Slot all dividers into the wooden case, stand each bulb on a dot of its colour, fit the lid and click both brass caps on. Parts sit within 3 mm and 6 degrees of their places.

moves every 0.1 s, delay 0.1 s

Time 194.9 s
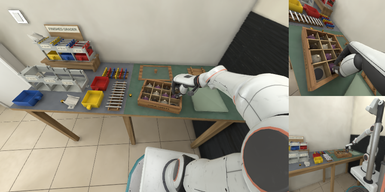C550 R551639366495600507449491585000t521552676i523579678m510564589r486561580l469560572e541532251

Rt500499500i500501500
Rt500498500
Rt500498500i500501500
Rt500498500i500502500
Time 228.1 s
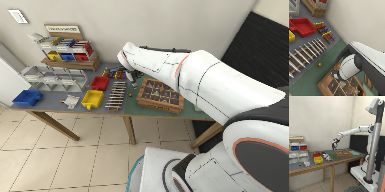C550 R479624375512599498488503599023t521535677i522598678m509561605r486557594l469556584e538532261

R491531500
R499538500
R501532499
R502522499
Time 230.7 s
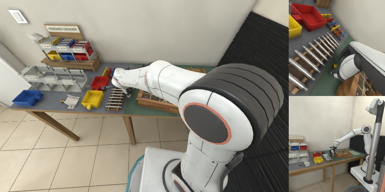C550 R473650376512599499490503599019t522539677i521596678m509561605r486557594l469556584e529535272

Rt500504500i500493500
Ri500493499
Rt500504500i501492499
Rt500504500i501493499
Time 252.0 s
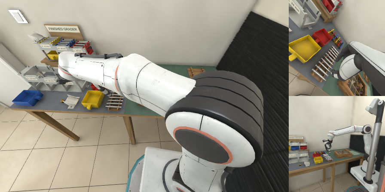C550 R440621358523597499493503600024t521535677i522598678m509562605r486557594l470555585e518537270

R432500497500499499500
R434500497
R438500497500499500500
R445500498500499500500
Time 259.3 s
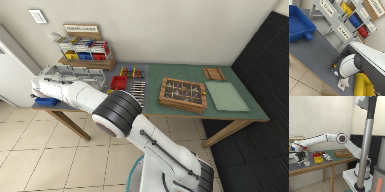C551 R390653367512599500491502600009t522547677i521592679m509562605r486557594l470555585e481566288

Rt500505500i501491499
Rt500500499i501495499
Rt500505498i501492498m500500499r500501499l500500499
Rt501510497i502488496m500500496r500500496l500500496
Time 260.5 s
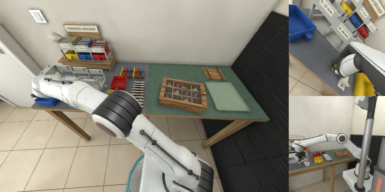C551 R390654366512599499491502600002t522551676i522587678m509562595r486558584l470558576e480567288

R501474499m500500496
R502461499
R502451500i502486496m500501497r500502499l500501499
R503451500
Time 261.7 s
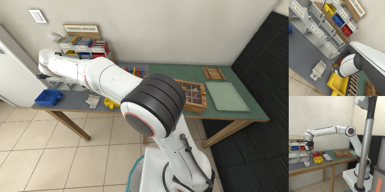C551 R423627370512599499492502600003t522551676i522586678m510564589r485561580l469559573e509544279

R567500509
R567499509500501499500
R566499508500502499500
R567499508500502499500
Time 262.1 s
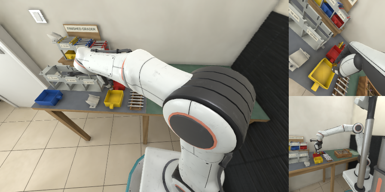C551 R451627374511599498494502600003t522551676i522586678m510564589r485561580l469559573e526538271

R567499508
R568499509500501499500
R568499509500502499500
R568499509
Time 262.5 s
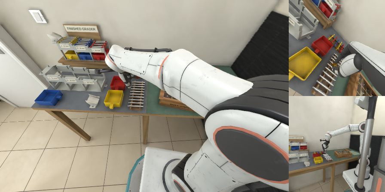C551 R480627378511599498496503600003t522551676i522586678m510564589r485561580l469559573e536535262

R568498509
R566499508501501499500
R566499508501502499500
R562499508
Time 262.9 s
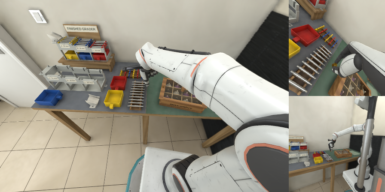C551 R509627382510599498498502600003t522551676i522586678m510564589r485561580l469559573e540535254

R551499507500501498500
R538501505
R522505503501501499500
R510509501
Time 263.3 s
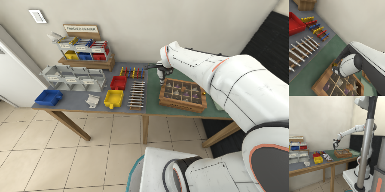C551 R529628384511599498499502600003t522551676i522586678m510564589r485561580l469559573e540535254

R503506500
R500502499500500499500
hold
hold
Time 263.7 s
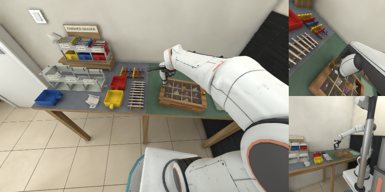C551 R530630384511599498499502600003t522551676i522586678m510564589r485561580l469559573e540535254

hold
hold
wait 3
R501501498
R501503497
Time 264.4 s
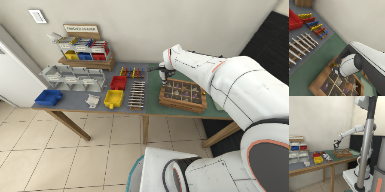C551 R530630384512599498499502600003t522551676i522586678m510564589r485561580l469559573e540535254

R501505497
R501505497
R501504497
R501503498
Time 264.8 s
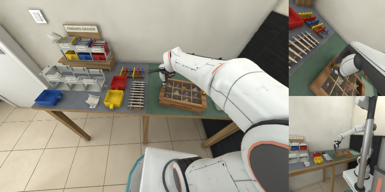C551 R530633383512599498499502600003t522551676i522586678m510564589r485561580l469559573e540535254

R500503499
R500503500
R500504500
R501504499
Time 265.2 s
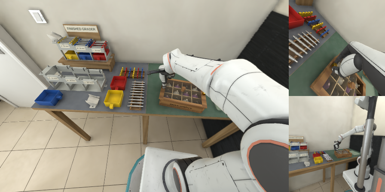C551 R530634383512599498500502600003t522551676i522586678m510564589r485561580l469559573e540535254

R501503499
hold
hold
Rt501510497i502489497
Rt500503499i500496499
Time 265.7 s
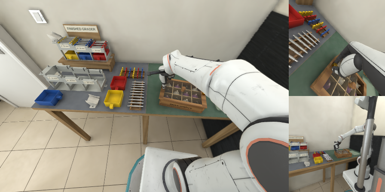C551 R530635383512599498499502600003t522551676i522586678m510564589r485561580l469559573e540535254

Rt500499500i500501500
Rt500499500i500501500
Rt500499500i500502500
Rt500498500i499502500
Rt500493500i499505500m500499502r500499502l500499502
Rt500487500i499510500m499501505r500500505l500500504
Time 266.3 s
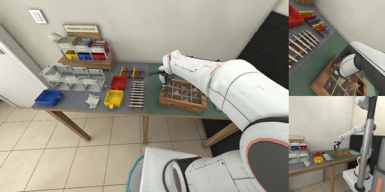C551 R530635383512599498500502600008t521548677i522589678m510564589r485561580l469559573e540535254

Ri500510499m499500507r500498505l501499505
Ri500506500m500496508r501496506l502497508
Ri500501500m500498509r501497506l502497505
Ri500498500m500499507r500498505l501498504
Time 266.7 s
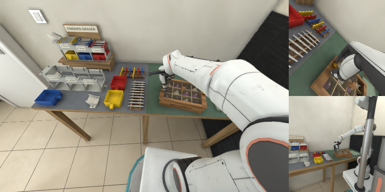C551 R530635383512599498499502600023t521536677i521600678m509561598r486557587l469557580e540535254

R500498500m499502505l500500503
R500495500m500500503r500500503
R501492499500500501500i500499500m500500502
R502489500499500504500r500501502l501500501
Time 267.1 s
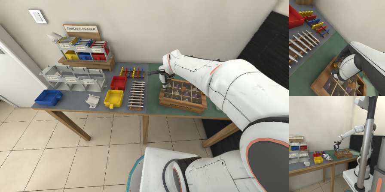C551 R530634383511599498499502600023t521535677i521598678m509562604r486556592l469556584e540535254

R503488501499501508500
R503491501499501508500r500500501
R502494500499500506500
hold
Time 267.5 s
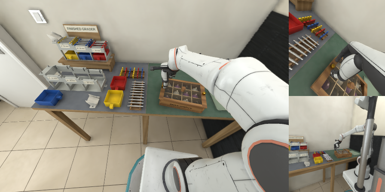C551 R531630384502600497500503600023t521535677i522598678m509561605r486557593l470556585e540535253

hold
hold
Rt500505500i500495500
hold
Rt500505500i500494500
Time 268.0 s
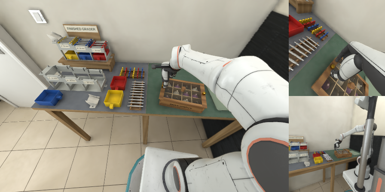C551 R531630384500600497500503600020t521538677i522596678m509561605r486557594l470556585e540535253

Rt500504500i500494500
Rt500504500i500494500
Rt500504500i500494500
Rt500504500i501494500
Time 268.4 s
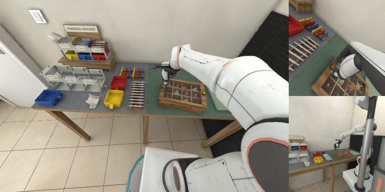C551 R531630384500600497500503600011t522543677i522589678m509562605r486557594l470556585e540535253

Rt500504500i501494500
Rt500504500i501494500
Rt499504500i500494500
Rt499504500i500494500
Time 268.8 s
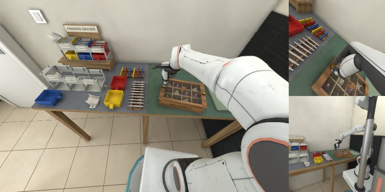C551 R531630384500600497500503600002t522548677i523581679m509562605r486557594l470556585e540535253

Rt500505500i501494500
Rt500505500i500495500
Rt500505500i500496499
R501501499t500505500
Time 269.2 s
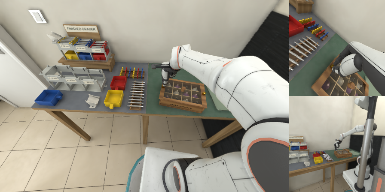C551 R531630384500600497500503600000t521554677i523575679m509562605r486557594l470556585e540535253

R501503499t500505500
R500505499t500503499i500501500
R500506500
R500504500i500502501
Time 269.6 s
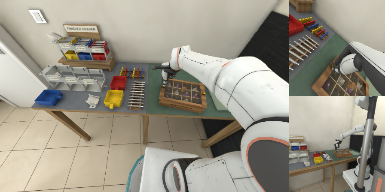C551 R531631384500600497500503600000t521554678i524571678m509562605r486557594l470556585e540535254

Rt501507498i501496499m500500498r499501498l500500498
R501503498m500500496r499500496l500500496
Rm500500495r500500496l501500496
Rt500505498m500500496r500501496l501501496
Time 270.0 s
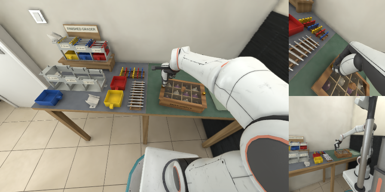C551 R531632384500600497500503600000t521554677i524571678m509562602r486557591l470556582e540535254

Rm500500496r500501497
R500505498r500501497l500501498
R500507498i500497499r500501498
R500509498t500505499
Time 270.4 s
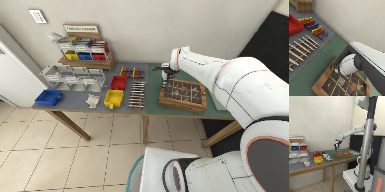C551 R531632384500600497500503600000t521554677i524571678m509562598r486558587l470557579e540535254

R501511498t500506498i501496498
R501512497t501508498i502494498m500500501r500500501l501499501
R501513497i501494498r500500502
R500515496m500500502
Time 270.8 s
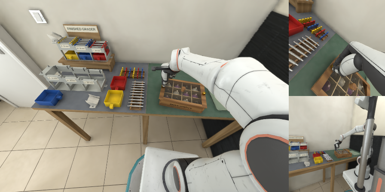C551 R531632385500600498500502600000t521553677i525569677m509562598r486558587l470557579e540535255

R500516496l500500501
hold
R501515496t501510497i501495498
R501512496
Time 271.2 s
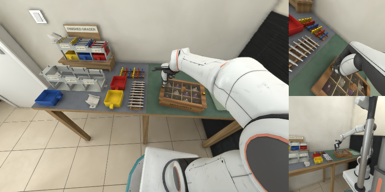C551 R530632385500600499500501600000t521552677i524569677m509562599r486558588l469557580e540535255

R501508496
R501504496498500500500t501511498
R501501496
hold
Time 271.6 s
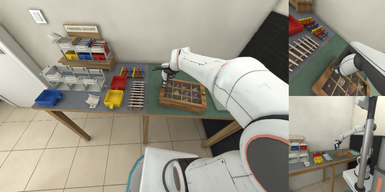C551 R531632384500600497500503600000t521552677i525568677m509562599r486558588l469557580e540535254

hold
R500499498r500500501
R500495498t501509497i500496499m500500501l501500501
Rt500504498i499504500m500500503r500500503l501500502
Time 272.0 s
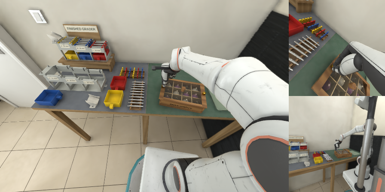C551 R530631384500600497500503600000t521553678i525569677m509562600r486558589l469557580e540535254

Rt501495499i498515502m500500505r500499504l500500502
R501499500t501487499i498519500m500500505r500500503l500500503
Rt501482500i498524500r500500503
Rt500487500r500500502l500499502
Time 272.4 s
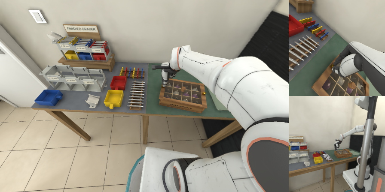C551 R531630384500600496500504600006t522545676i523584678m509562605r486558592l470556583e540535254

Ri499510500
hold
Rl501500500
hold
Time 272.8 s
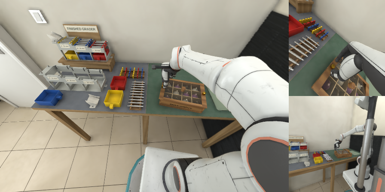C551 R531630384500600496500504600023t522536676i522597678m509562606r486557594l470556585e540535254

R500501499
R500505499500500497500
R499509498501500494500
R498511498502500492500
R498509498502499492500
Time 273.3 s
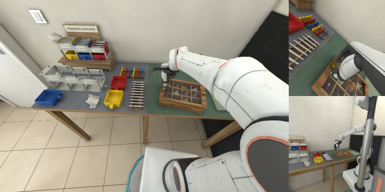C551 R530633383506600497500503600023t522536676i522598678m509562606r486557594l470556585e540535254

R499505499
hold
hold
Rt500503500i500498500
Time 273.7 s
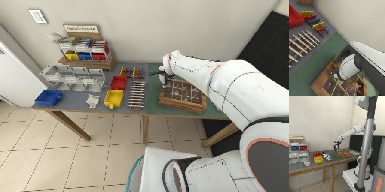C551 R530635383512599498499502600023t522536676i522597678m509562606r486557594l470556585e540535254

Rt500505500i500496500
hold
Rt500504500i500496500
Rt500503500i500496500
Rt500503500i500496500
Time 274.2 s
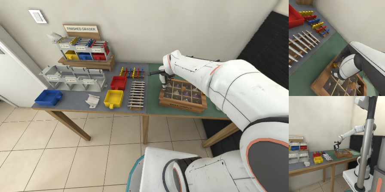C551 R530635383511599498499502600015t522541676i522593678m509562606r486557594l470556585e540535254

Rt500503500i500495500
Rt499504500i500495500
Ri500495500
Rt499504500i500495500
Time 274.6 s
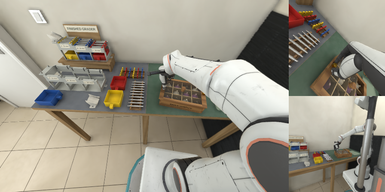C551 R530635383511599498499502600008t522545676i522587678m509562606r486557594l470556585e540535254

Rt500504500i500499500
R500500499t500504500
Rt500501500i500496499
Rt501505498i501491497m500500497r500500497l500500498
